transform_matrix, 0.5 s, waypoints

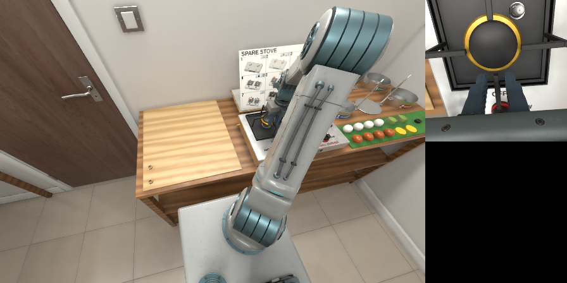R 445 -272 142, 0 1 -100, -2 -100 -1, 22. Base. Head -14 54. Camera -6 133 727, 57 -14 -81, -24 -97 0
matrix: 1.000 -0.023 -0.004 0.445 -0.023 -1.000 0.006 -0.272 -0.004 -0.006 -1.000 0.142; gripper: 0.022
base: 0.000 0.000 0.000
head: -0.237 0.948

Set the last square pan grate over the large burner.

matrix: 1.000 -0.023 -0.005 0.426 -0.023 -1.000 0.007 -0.295 -0.006 -0.007 -1.000 0.213; gripper: 0.103
